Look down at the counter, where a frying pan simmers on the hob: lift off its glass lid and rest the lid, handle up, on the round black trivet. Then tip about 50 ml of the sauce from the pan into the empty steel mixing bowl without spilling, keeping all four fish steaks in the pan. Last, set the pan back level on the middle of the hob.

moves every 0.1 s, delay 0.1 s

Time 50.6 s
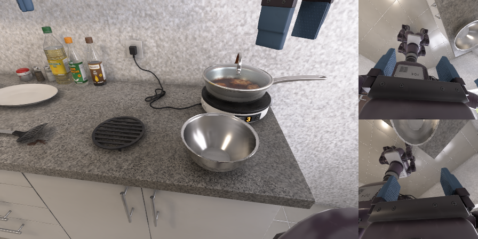C536 R541519328500600500579500561094e621505315 L451506295500600500580500560094e390476235

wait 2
R500500501
R500500502
R499501503500501501500
R499501504
R499502505500502501500
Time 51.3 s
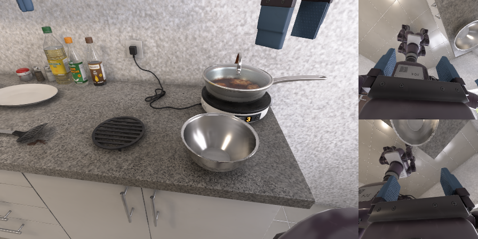C536 R541519329499600500580500560094e621505315 L451506295500600500580500560094e390476235

R499502506500502501500
R498502507500502501500e499503503
R498502508501502502500e499504503
R498502509501503502500e499504503
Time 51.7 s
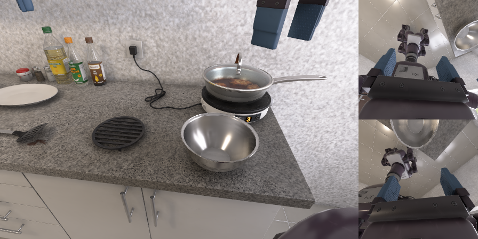C536 R541520331498600500581502558094e621505316 L451506295500600500580500560094e390476235

R498503510501504502500e499503502
R497503512500504502500e499503503
R497504513501503502500e499504503
R497504514501503503500e499504503
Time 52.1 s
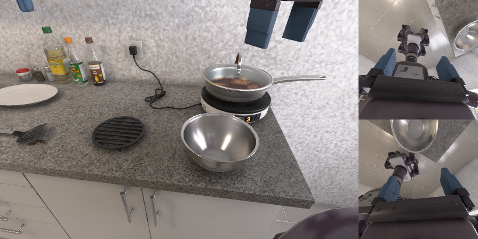C536 R540521335495600501584503554094e621507317 L451507295500600500580500560094e390476235

R498505515501504503500e499503502
R497504516501505503500e499503503
R497506517501505502500e498504504
R497505518501505503500e498505504
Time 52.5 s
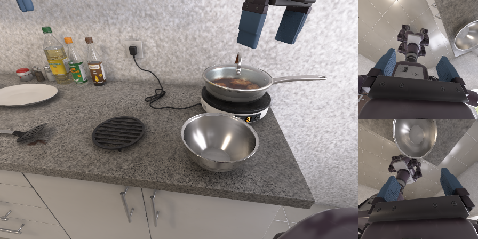C536 R538523341492600503587506550094e620508318 L451507295500600500580500560094e390476235

R497506520501505503500e498504504
R498506520502505503500e498504504
R498506520502505502500e498504505
R498507521502506502500e498505505
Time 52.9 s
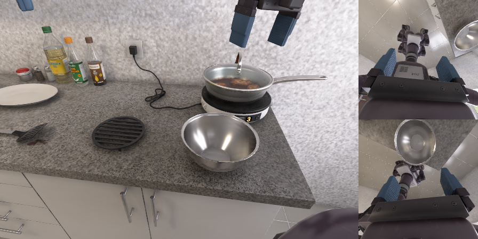C536 R537525349488599505590508544094e620510319 L451506295500600500580500560094e390476235

R497507523502506502500e497504505
R497508523502506502500e497504505
R498507524503506502500e497503505
R499507523503506502500e497503505
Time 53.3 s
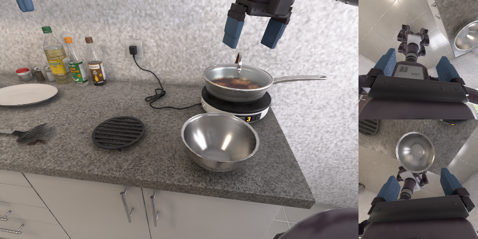C536 R536528358486599508593510536094e618511321 L451506295500600499580501560094e390476235

R500508524503506502500e497504505
R499509525502506502500e496504506
R499509526503506501500e496503506
R500507525503506501500e496503506
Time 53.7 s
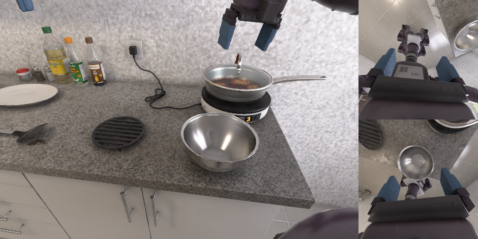C536 R536531368484598513595511529094e617512324 L451506295500600500580500560094e390476235

R502507524503506501500e496501505
R502508525503506501500e496502505
R502508526504506500500e496502505
R502508524504506500500e495502506
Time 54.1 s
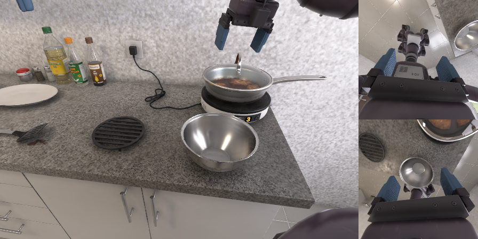C536 R536534378484597518597512521094e615513326 L451506295500600500580500560094e390476235

R503507524504506500500e496501505
R504507524504506500500e495499505
R504507524504506499500e495499505
R505507524504505499500e495500505
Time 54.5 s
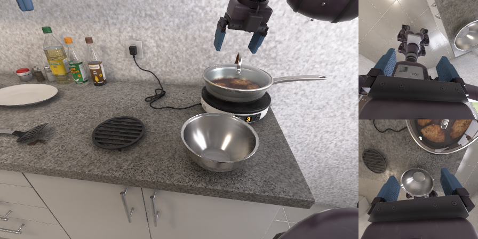C536 R538537388486596525599511513094e613513328 L451506295500600500580500560094e390476235

R505506523504505499500e496499504
R507505521504505499500e496497503
R507504521505505499500e496497503
R507505520504505499500e496498503
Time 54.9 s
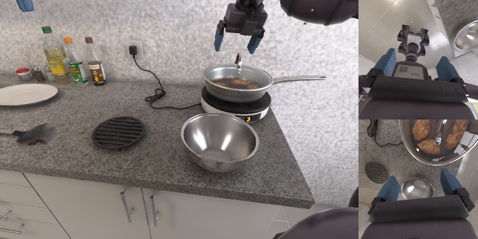C536 R540539397490595531599509506094e611513330 L451506295500600500580500560094e390476235

R507504520504505499500e496497503
R508503518504504498500e497497502
R509502517504504498500e497497502
R509503516504504498500e497497502
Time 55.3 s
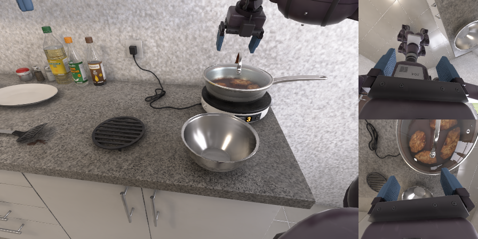C536 R543541405494593536600507500094e610512331 L451506295500600500580500560094e390476235

R508503516504504498500e497497502
R509502515504504498500e497497502
R509501513504503498500e498498501
R509501513503503498500e498498501
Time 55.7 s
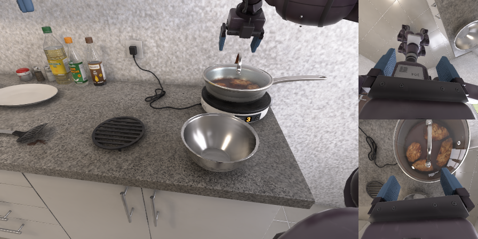C536 R547542412498591541600504495094e608511332 L451507295500600500580500560094e390476235

R508502512503503498500e498498501
R507501511503503499500e498497501
R507500509503502499500e499497500
R507499509502502499500e499498500
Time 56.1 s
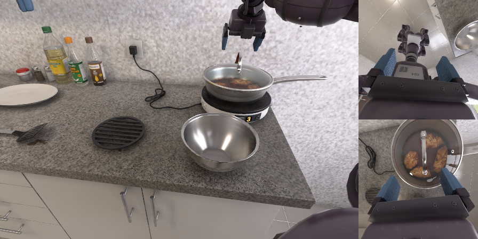C536 R550543416502589545600502491094e608510332 L451506295500600500580501560094e390476235

R507501508502502498500e498498501
R505501507502502498500e499498500
R505500506502501499500
R505499504502501499500
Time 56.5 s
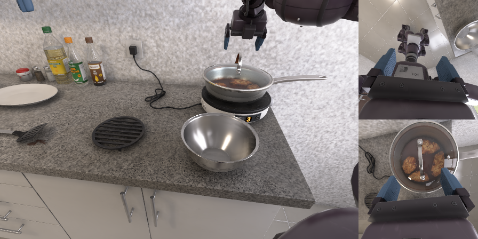C536 R553543420505588548599501488094e607509333 L451507295500600499580500560094e390476235

R505500504
R502501503
R502500502500501500500
R501500501
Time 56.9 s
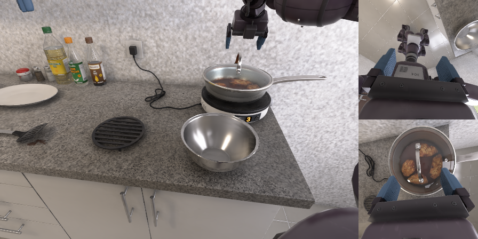C536 R554543422506587549599500487094e607509333 L451507295500600500580500560094e390476235

hold
hold
hold
hold
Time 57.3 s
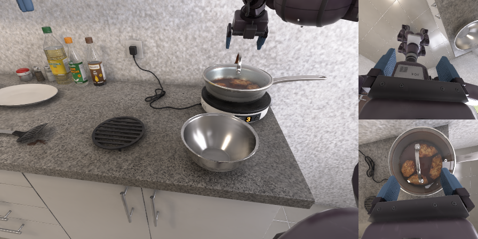C536 R555543422507587549599500486094e607509333 L451506295500600500580500560094e390476235

hold
R500504503501500500460
R501510507501500500460
R502519514500500500460
